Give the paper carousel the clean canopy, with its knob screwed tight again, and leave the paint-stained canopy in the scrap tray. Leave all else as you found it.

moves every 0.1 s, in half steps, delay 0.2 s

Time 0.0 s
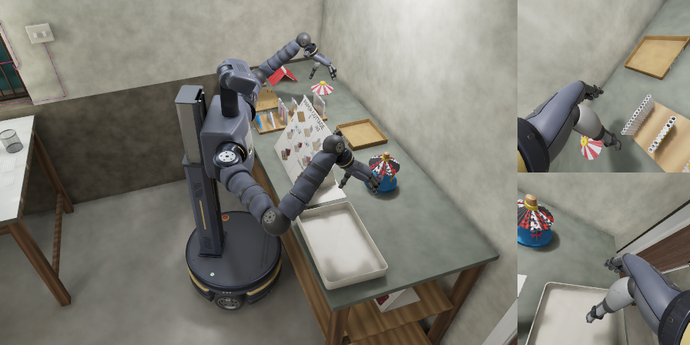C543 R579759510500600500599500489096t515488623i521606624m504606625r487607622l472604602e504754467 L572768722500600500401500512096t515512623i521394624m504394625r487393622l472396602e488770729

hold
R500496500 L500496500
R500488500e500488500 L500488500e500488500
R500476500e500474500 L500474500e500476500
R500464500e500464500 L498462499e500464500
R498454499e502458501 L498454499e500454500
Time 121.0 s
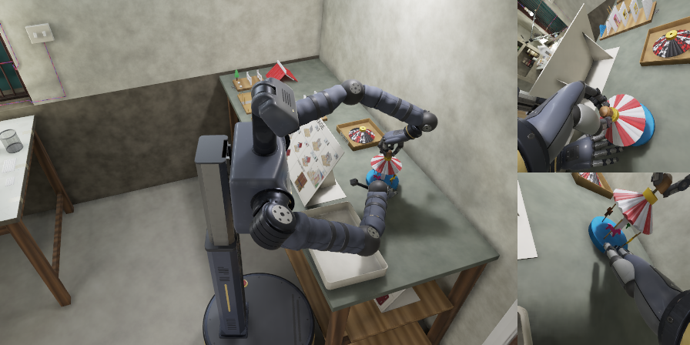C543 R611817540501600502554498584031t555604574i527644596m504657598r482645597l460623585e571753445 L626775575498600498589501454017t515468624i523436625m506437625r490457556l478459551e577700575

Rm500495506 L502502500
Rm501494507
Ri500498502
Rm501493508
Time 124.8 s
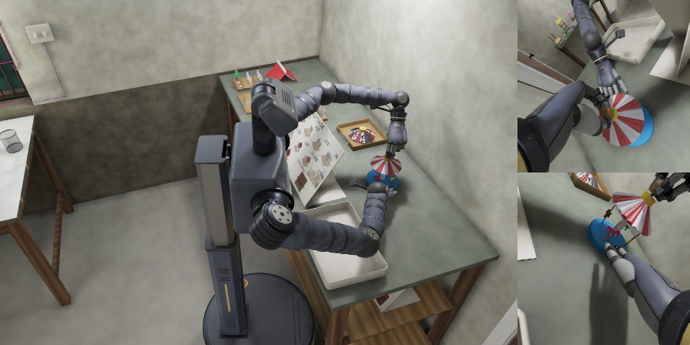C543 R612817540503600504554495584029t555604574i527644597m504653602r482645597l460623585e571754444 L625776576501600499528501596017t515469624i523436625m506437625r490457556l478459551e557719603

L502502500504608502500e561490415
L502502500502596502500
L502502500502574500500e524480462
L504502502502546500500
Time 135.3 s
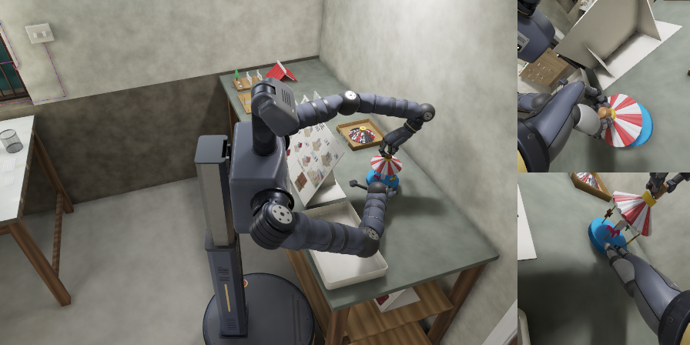C543 R611817541503600504554495584029t555604574i527644597m505653602r482645597l460623585e571754444 L626776576500600500598500521017t516469624i524438625m506435624r490457556l478458551e576715579

L504502498500476502500t500502500i500497500m500497500
L502502498500454500500t500503500i500496500m500496500
L502500502502428500500t499505500i500494500r500501502l500501501
L500500504500408500500i499495500r500502506l500501503
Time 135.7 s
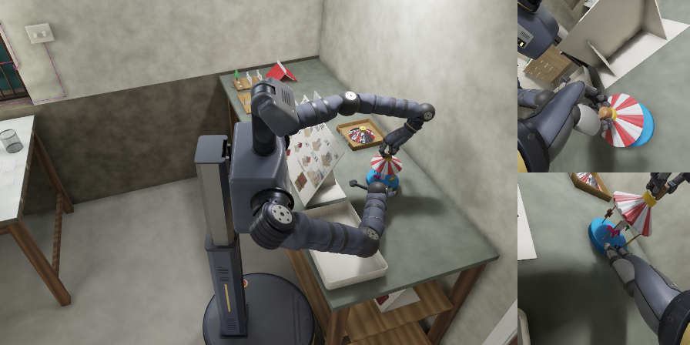C543 R611817540503600504554495584029t555604574i527644597m505653602r482645597l460623585e571754444 L626776575500600499596500529023t516472624i524435625m506433624r490457556l478458551e576716579

L500502504500398500500r500501505l500501503e445500581
Rm500486514 L500502504500394500500m500499501r500501503l501502506
L502500502498394500500r500502504l500501503e421494589
L500500500498396500500l500500503
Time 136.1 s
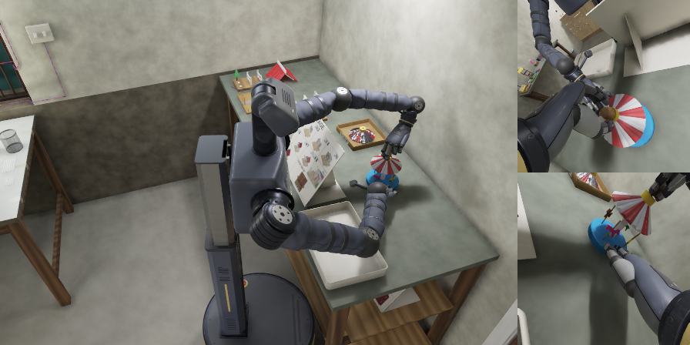C543 R612817541503600504554495584029t555604574i527644597m505653602r482645597l460623585e571754444 L626777575500600501561499579032t515477624i524429625m506430624r490459560l478459554e568717591

Rm500486513 L500502500500396500500r500501503l500500502e409486575
Rm500487512 L500502502500396498500
L502502502500402498500r500499501
Rm500486513 L502502500498408498500r500499501l501500501e436480533
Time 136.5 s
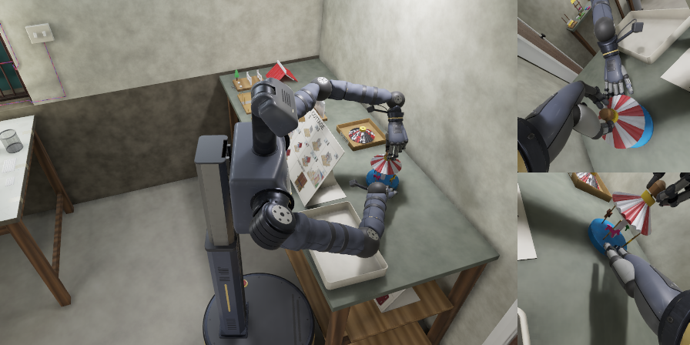C543 R611817541503600504554495584029t555604574i527644597m505654602r482645597l460623585e571754444 L626776575499600501488499599033t515477624i523429625m506429625r490461564l478460558e551715609

L502502498498418498500
L500502500500426500500
L500502500500432500500
L502502500500432500500
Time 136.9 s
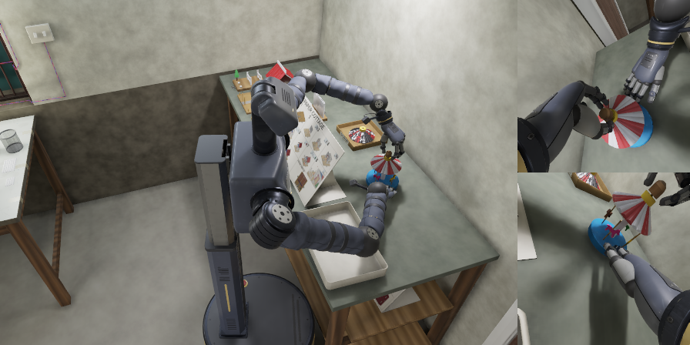C543 R611817541503600504554495584029t555604574i527644597m504653602r482645597l460623585e571753444 L626776575500600500428500570033t515477624i523429625m506429625r490460566l479461559e537711617

L502502500500432500500
L504502500500432500500
L504502500500428500500
L504500500500418500500
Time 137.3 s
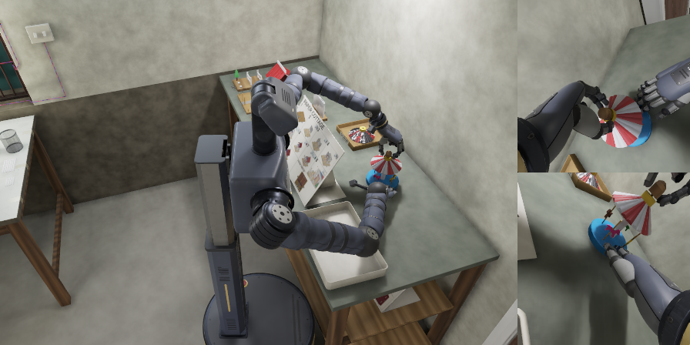C543 R611817541503600504554495584029t555604574i527644597m504653602r482645597l460623585e571754444 L625776575500600500404500527033t515477624i523429625m506429625r490460566l479461559e533709618

L504500502500410500500
L506502502500402500500e564494465
L506502500500398500500
L504500500500396500500
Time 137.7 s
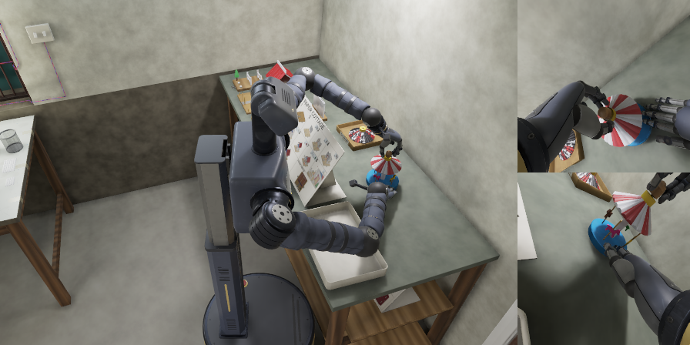C543 R611817541503600504554495584029t555604574i527644597m504653602r482645597l460623585e571754444 L625776575500600500405500469033t515477624i523429625m506429625r490460566l479461559e539709616

L502502500500394500500e579496441
L502504500502394502500
L502502500500394502500
L502504500500396502500e561514437
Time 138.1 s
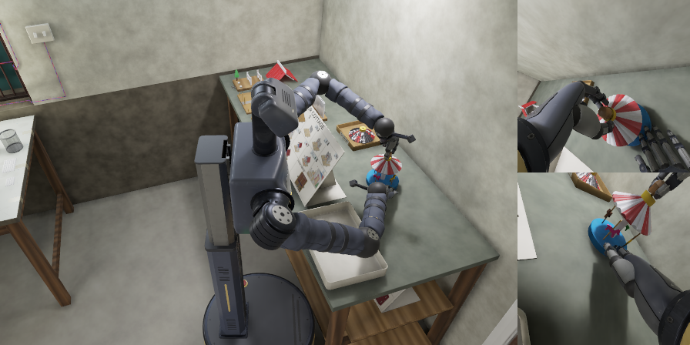C543 R611817541503600504554495584029t555604574i527644597m504653602r482645597l460623585e571754444 L626776575501600499452500412033t515477624i523429625m506429625r490460566l479461559e554709606

L502504500500396504500e551506439
L502502500500396502500e547488437
L502500500500402500500e543476439
L504498502500420500500e529480452
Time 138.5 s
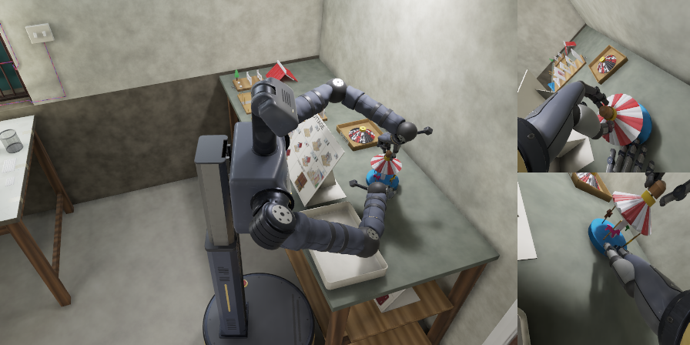C543 R611817541503600504554495584029t555604574i527644597m504653602r482645597l460623585e571754444 L626777575500600500527500404033t515477624i523429625m506429625r490460566l479461559e567710592

L504500502500442500500
L502502502500470500500
hold
hold
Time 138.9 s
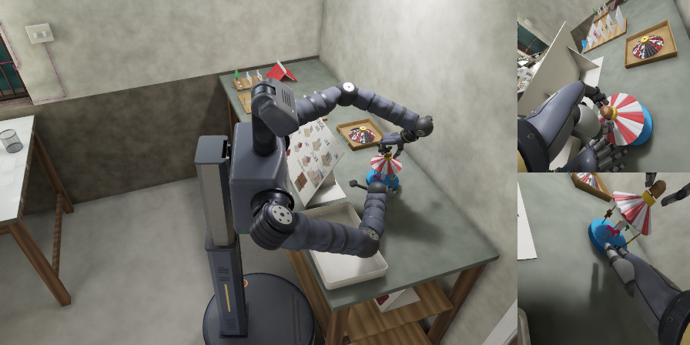C543 R611817540503600504554495584029t555604574i527644597m504653602r482645597l460623585e571754444 L626776575500600501577500436033t515477624i523429625m506429625r490460566l479461559e574708582

hold
L502502502498502500500t500496500i500504500m500505500
L504502504498504500500
L504502506500504500500t500496500i500504500m500505500
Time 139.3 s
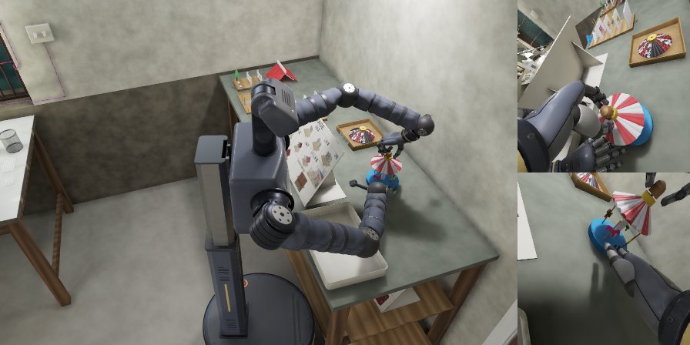C543 R611817541503600504554495584029t555604574i527644597m504653602r482645597l460623585e571754444 L626776575500600500579500439033t515477624i523429625m506429625r490460566l479461559e574708582

L502502506500504500500t500497500i500505500m500505500
Lt500497500m500503500
L502502502500504500500t500497500i500505500m500500499
Lt500497500i500501500
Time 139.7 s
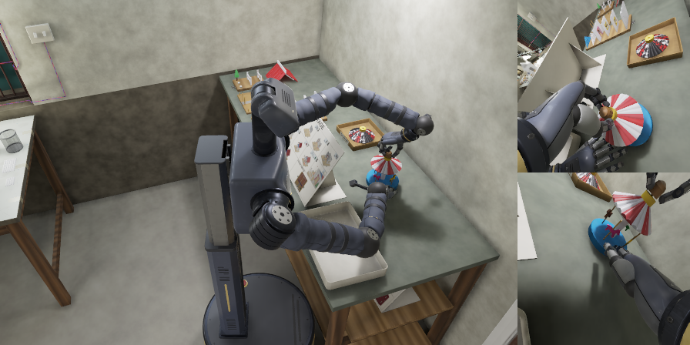C543 R611817541503600504554495584029t555604574i527644597m504653602r482645597l460623585e571754444 L626776576500600500578500437022t515472624i523435625m506436626r490460566l479461559e574708583

L504502500500506500500t500496499i500503499m500504499
L504502500500524502500t500491497i499505498m500508498r500500497l500500497
L502502500500546502500
L502502500500570500500t500490498r500500497e482474526
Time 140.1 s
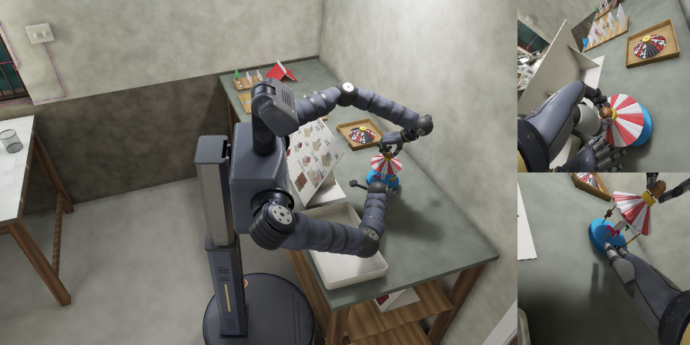C543 R611817541503600504554495584029t555604574i527644597m504653602r482645597l460623585e571754444 L626776576500600500574500433020t516471624i524436625m506436625r490460566l479461559e573708583

L502502500500590500500t500490498i499505499r500500497l501499498
L500502500500602500500t500489497r500500497l501499498
L500502502500604500500t500488496i499506498m500507497r500500497l500499498e453480555
Rm501485514 L500502502500602500500t500486495i499507497r500500497l500500498
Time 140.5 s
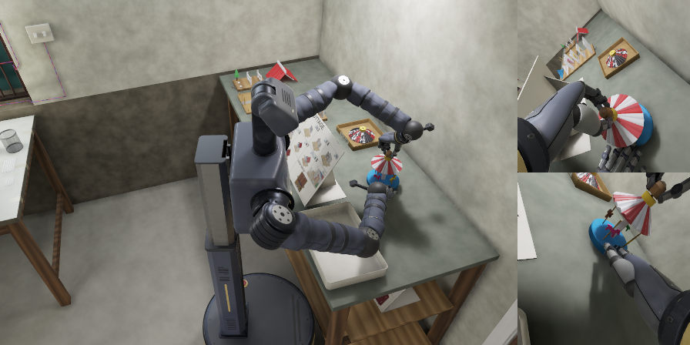C543 R611817540503600504554495584029t555604574i527644597m504653602r482645597l460623585e571754444 L626776576500600500527500404018t516470624i523437625m506437625r490460562l479460556e569703588

L500504500498602500500i499508497m500508497l500500498
L500504500498602500500r500499498l500499498
L500502502500604500500l500499498
L502502502500604500500
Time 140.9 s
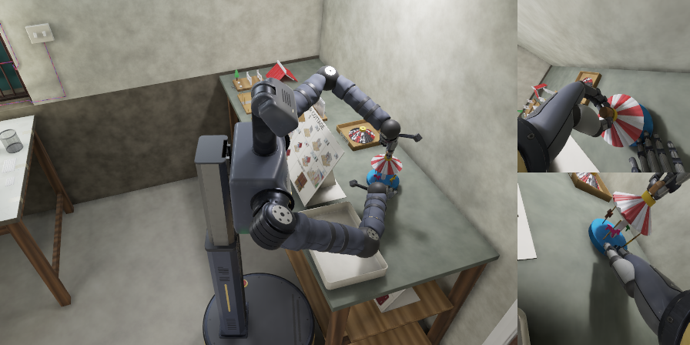C543 R612817540503600504554495584029t555604574i527644597m505653602r482645597l460623585e571754444 L626777576500600500453500412018t516470623i524437625m506437625r491460558l479459553e558701601

L502502502498602500500t499486496r499499499
L502502502498592500500
L502504502498584500500
Rm500486513 L502504502498576500500i499507498r500499499e468504516
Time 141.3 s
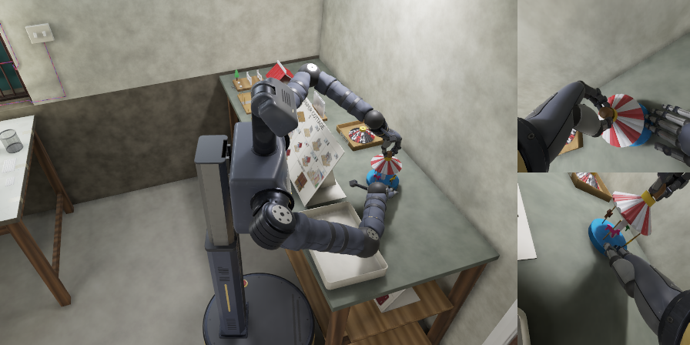C543 R611817541503600504554495584029t555604574i527644597m505653602r482645597l460623585e571754444 L625777576500600500405500469018t516470623i524437625m506437625r490459557l478459551e542704613

L502504502498570500500
L502504502500564500500t500488497i499505499m500507498r500499499
Rm500486513 L502504504500564500500t500491498i499504499m500505498e500520502
L504504504500566500500t500490497i499505499m500506498e502534502
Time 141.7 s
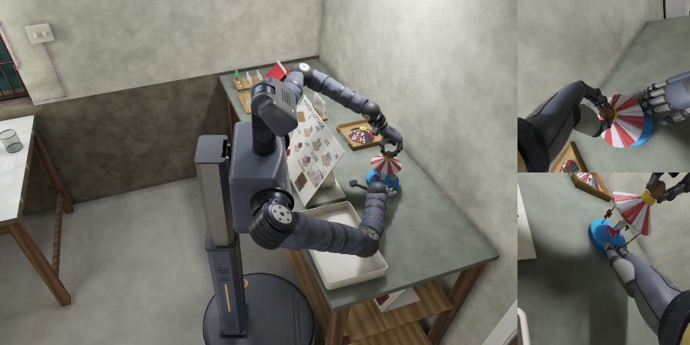C543 R611817540503600504554495584029t555604574i527644597m504653602r482645597l460623585e571754444 L625777576500600500403500523018t515470624i524438625m506437625r490458556l478459551e534705617

L502504504500566500500
Re500498514 L502502502500570500500t500487496i499506498m500506498e522536492
L504504502500582502500t500485496i499508498m500508497
L504504502500592502500
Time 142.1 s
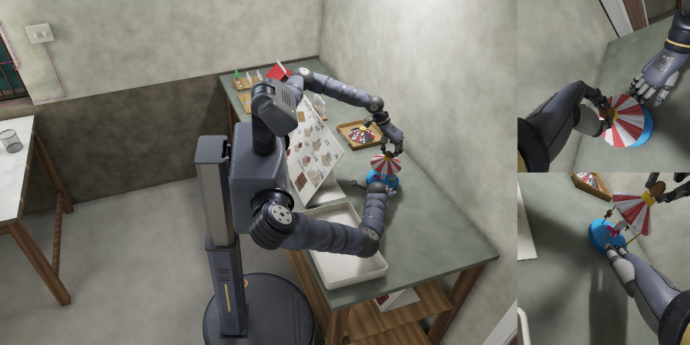C543 R611817541503600504554495584029t555604574i527644597m504653602r482645597l460623585e571754444 L625776576500600500424500565018t516470624i524437625m506437625r490457556l478459551e535710617

L504504502500600500500t500486496
L502504502500604500500
L502504502500606500500
L504504502500606502500e591506417
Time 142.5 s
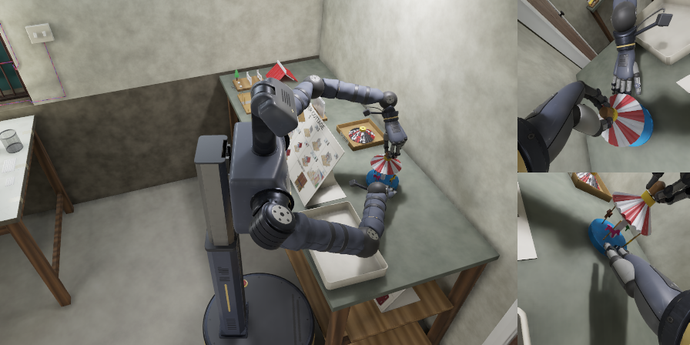C543 R611817541503600504554495584029t555604574i527644597m504653602r482645597l460623585e571754444 L626777576501600500481500598018t516470624i524437625m506437625r490457556l478459551e546716612

L504504502502606502500
L504502500504606502500e581494403
Rm501487513 L502504500504604502500
L502502502502602500500
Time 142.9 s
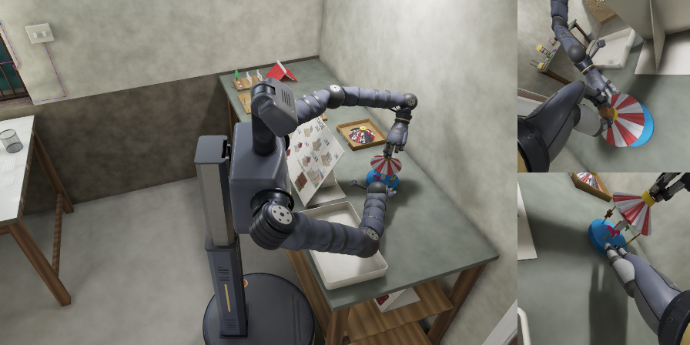C543 R611817541503600504554495584029t555604574i527644597m504653602r482645597l460623585e571754444 L626777576501600499555501583018t516470624i524437625m506437625r490457556l478459551e564718596

L502502502502586502500e533490444
L504502502504564502500
Rm500487513 L504502502504536502500
hold
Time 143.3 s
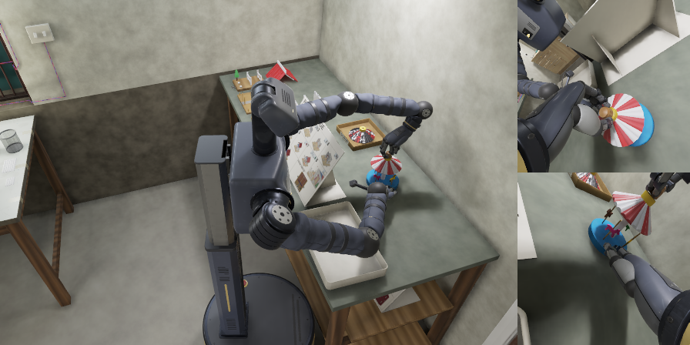C543 R611817540503600504554495584029t555604574i527644597m505654602r482645597l460623585e571754444 L626777576500600498595500531018t516470624i524437625m506438625r490457556l478459551e575717581

Rm500487512
Rm500488512 Lt499491497i499505498m500504498
Rm500487512 Lt499493498i499504499m500504499
Rm500486513 Lt500497500i500501500m500502500
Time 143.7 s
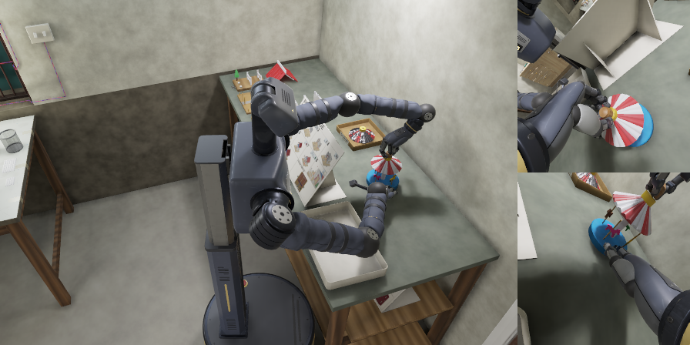C543 R611817540503600504554495584029t555604574i527644597m504654602r482645597l460623585e571754444 L626777576500600500598500521018t516470624i524437625m506438625r490457556l478459551e576716578

L504500502500498500500t501500500i500499500m500499500
Lt500502500i500498500m500499500
L504502502500494500500t500503500i500497500m500497500
L504502502500478500500t500504500i500497500m500497500
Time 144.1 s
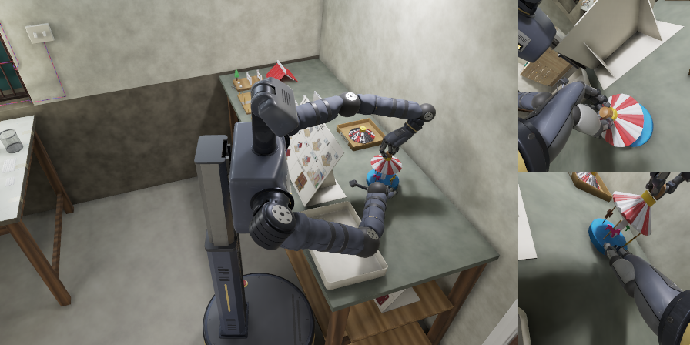C543 R611817540503600504554495584029t555604574i527644597m504654602r482645597l460623585e571754444 L626777576500600500597500522021t516471624i524436626m506436626r490457556l478459551e576716578

L504502502500458500500t500504500i500494500m500494499r500502503l500501503e496498510
L502502502500432500500i500496499r500502506
L502500502500410500500i500497500m500497500r500502506l501502504
L500502504500398500500t499501500r500500502l501501504
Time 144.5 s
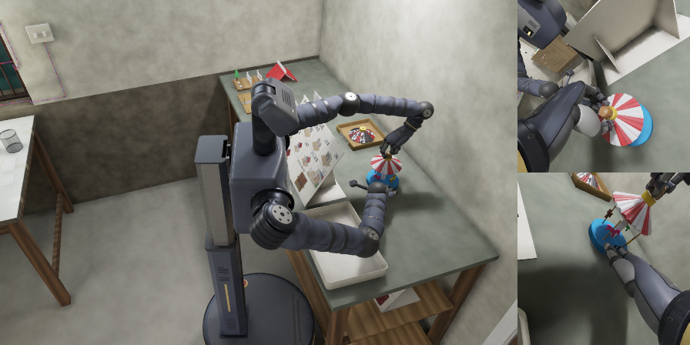C543 R611817541503600504554495584029t555604574i527644597m504653602r482645597l460623585e571754444 L626777576500600500590500543030t516476624i524431626m506431625r490459558l478459553e576716579

L500502504500394500500r500500502l500501504e429494595
L500500502498394498500r500500502l500500504
L500500500498396498500l500500502
L500500500498396500500r500500502e409488579
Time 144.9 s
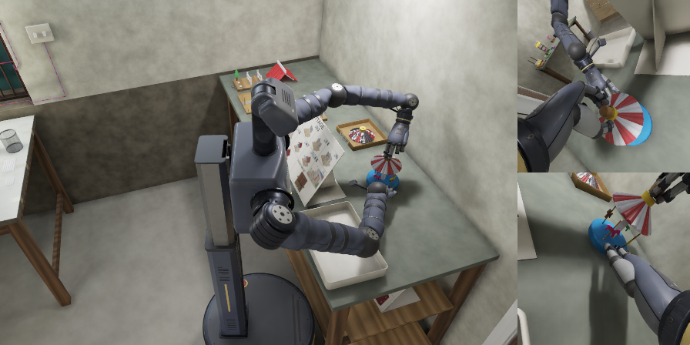C543 R611817541503600504554495584029t555604574i527644597m504653602r482645597l460623585e571754444 L626777577500600501537499593033t515477624i524429626m506429625r490460563l478461558e565716595

L502500500498396500500r500500502
L502500500500400498500
L500502500500408498500e432478537
L500502498500418498500
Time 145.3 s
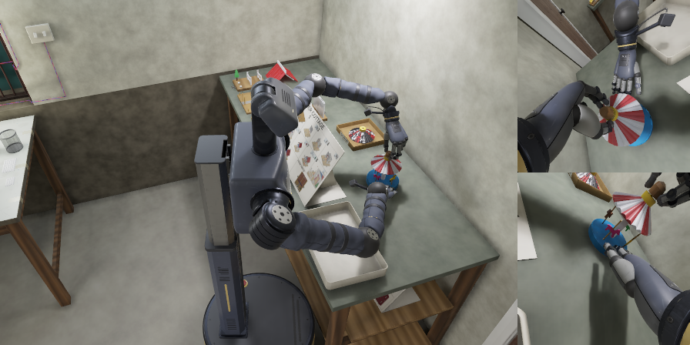C543 R611817541503600504554495584029t555604574i527644597m504653602r482645597l460623585e571754444 L626777576499600500462499593033t515477624i524429626m506429625r490460565l479461559e547714611

L502502500500426498500
L502502500500432500500e474478510
L502500500498434500500
L502500498498434500500e492502504
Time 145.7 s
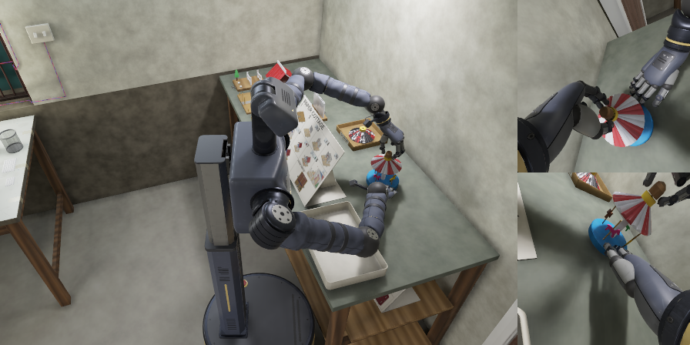C543 R611817541503600504554495584029t555604574i527644597m504653602r482645597l460623585e571754444 L626777576500600501417500556033t515477624i524429626m506429625r490460566l479461559e536710617

L502502500500434500500e498516502
L504504502500432500500
L506500502500422500500
L504500500500412500500
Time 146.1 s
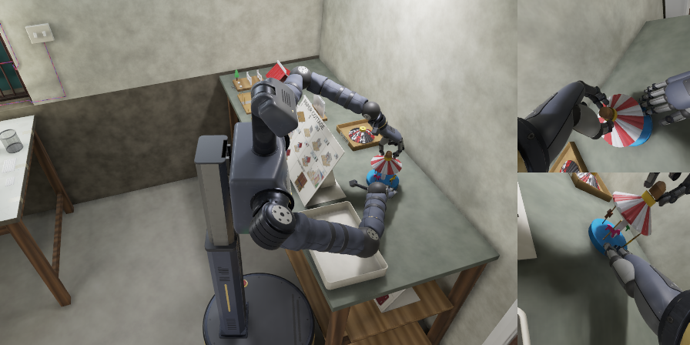C543 R611817541503600504554495584029t555604574i527644597m504653602r482645597l460623585e571754444 L625777576500600500401500511033t515477624i524429626m506429625r490460566l479461559e534709618

L504502500500404500500
L504502500500398500500
L504502500502396502500e583492447
L504502500502396502500
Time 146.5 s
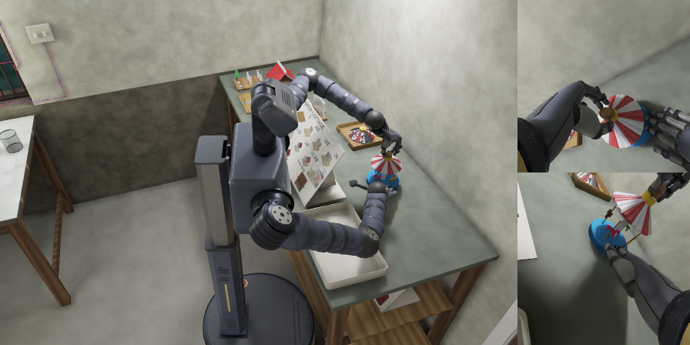C543 R611817540503600504554495584029t555604574i527644597m504653602r482645597l460623585e571754444 L626777576500600499414500448033t515477624i524429626m506429625r490460566l479461559e541709614

L504502500500394502500
L502504500500394502500e571506435
L502502500500394502500
L502502500500396502500e557512437
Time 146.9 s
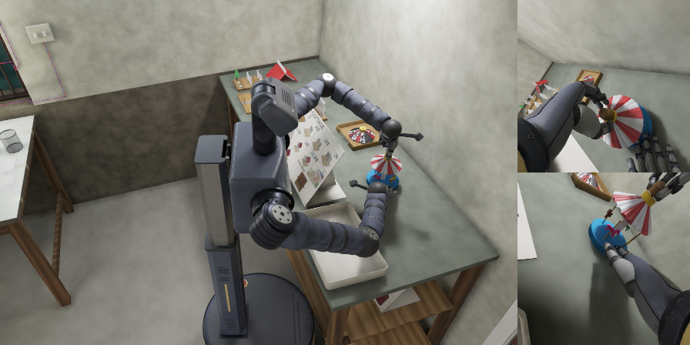C543 R611817540503600504554495584029t555604574i527644597m504653602r482645597l460623585e571754444 L626776576501600499475499403033t515477624i524429626m506429625r490460566l479461559e557709603

L502504500500396502500e551492435
L502502502500398502500e545476435
L504498500500412500500e533480446
L504500500500434500500
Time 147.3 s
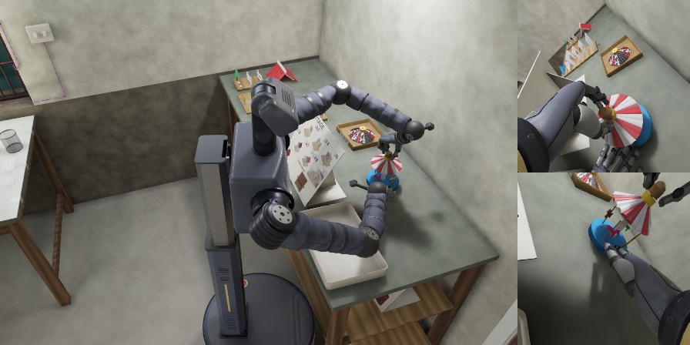C543 R611817541503600504554495584029t555604574i527644597m504653602r482645597l460623585e571754444 L626777576500600500550500413033t515477624i524429626m506429625r490460566l479461559e569710590

L502500502500464500500
hold
L500502502500498500500
hold
